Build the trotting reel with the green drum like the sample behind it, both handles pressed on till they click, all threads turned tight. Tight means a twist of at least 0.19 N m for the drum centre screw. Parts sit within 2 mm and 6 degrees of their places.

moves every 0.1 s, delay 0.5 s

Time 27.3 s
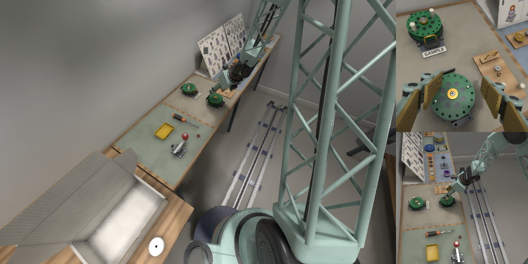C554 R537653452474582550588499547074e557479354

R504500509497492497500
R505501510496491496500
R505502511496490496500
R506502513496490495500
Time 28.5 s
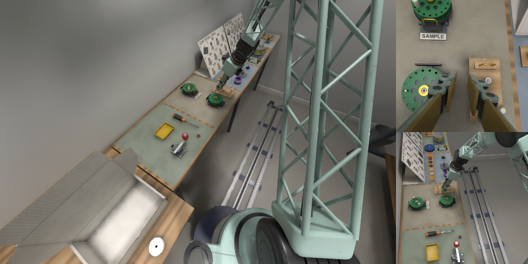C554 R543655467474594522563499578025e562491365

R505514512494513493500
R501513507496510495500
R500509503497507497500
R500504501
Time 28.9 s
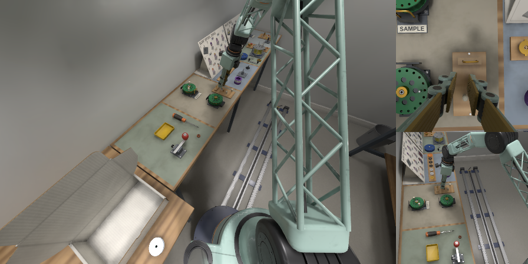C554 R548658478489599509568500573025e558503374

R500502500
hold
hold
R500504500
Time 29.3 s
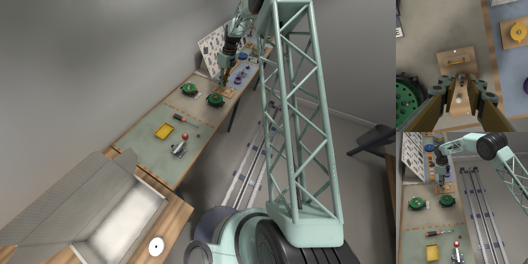C554 R550663483499600501580501561025e554515382

R499509500500500499500
R499512500
R499512501
R500509500
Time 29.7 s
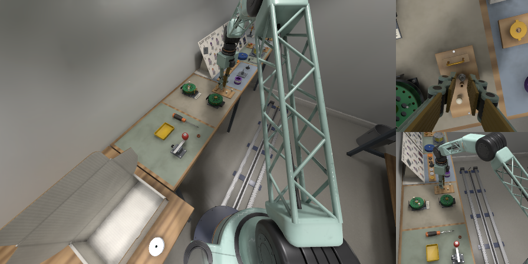C554 R550663483500600500581500559025e553517383

R500507500
hold
hold
hold
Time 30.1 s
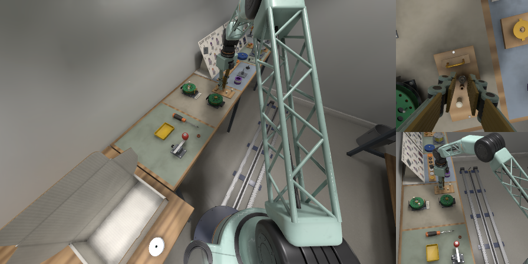C554 R550667483500600500581500559025e553519384

R500500500501500500475
hold
R500500500500500500500
hold
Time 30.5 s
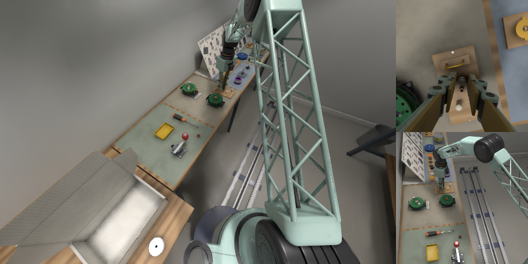C554 R550670483500600500580500559025e552521385

hold
hold
hold
hold
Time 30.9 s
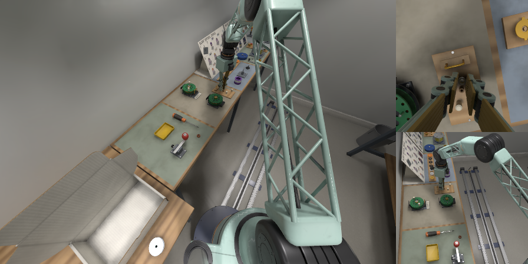C554 R550670483500600501580499559016e552520384

R500492500500497500500
R499483499500492500500
R498472496500487500500
R497466493499484500500
R493468484499482500500
R489476476499481500500
R485488468499481500500
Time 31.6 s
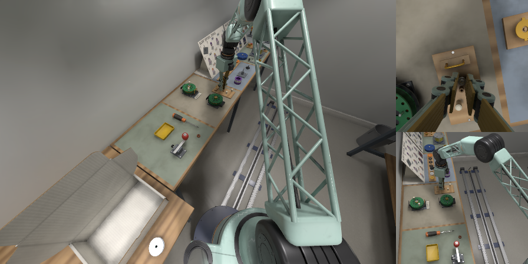C554 R550669483500600501579499561015e552519384

R484495464498481500500
R483501462498481500500
R483501463498482500500
R484502464498483500500
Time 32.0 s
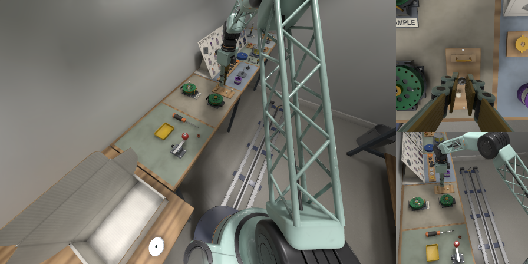C554 R549656480500600501563499578015e552509378

R485503466498484500500
R489504474498489500500
R492505482498494500500
R495506491
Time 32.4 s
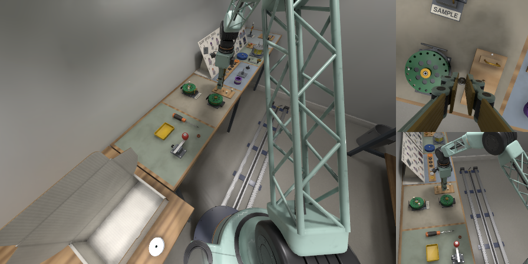C554 R542653465500600502538498593015e548497369

R498504496
R500503499
hold
hold
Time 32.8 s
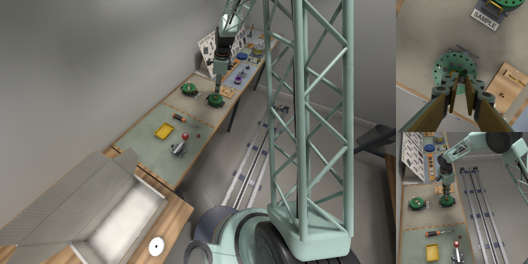C554 R536654450501600502516498599015e544489363

hold
hold
R500501500
R500502500
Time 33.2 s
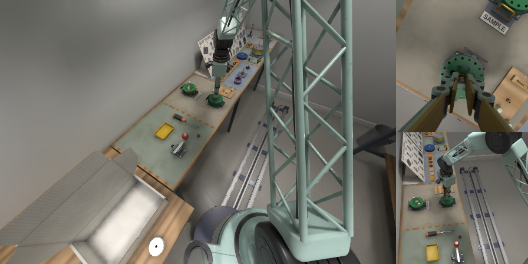C554 R534656448501600500514500599015e543489363

R500504500
R500505500
R500505500
R500504500
R500502500
R500501500
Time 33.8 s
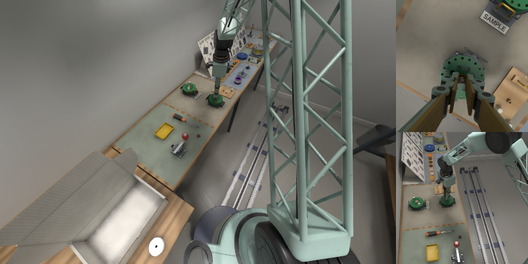C554 R534656448500600500514500599015e543490363

hold
hold
R500500501500500500510
R500500500500500500505
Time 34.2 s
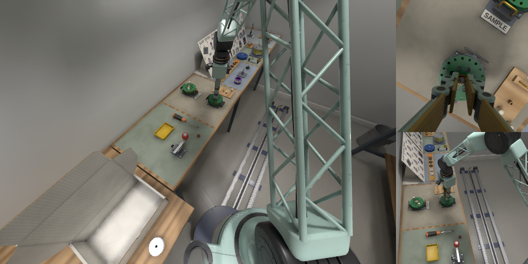C554 R534658448500600500514500599015e543491364

hold
hold
R500500498
R499499494
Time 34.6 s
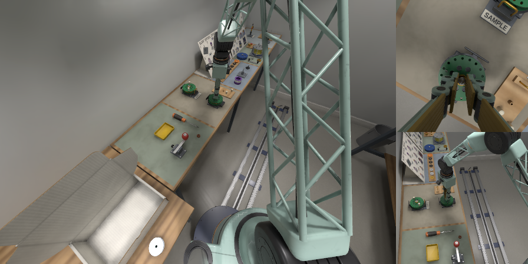C554 R534658447500600500514500599015e543491364

R503499491
R510499492
R513500498
R508500508
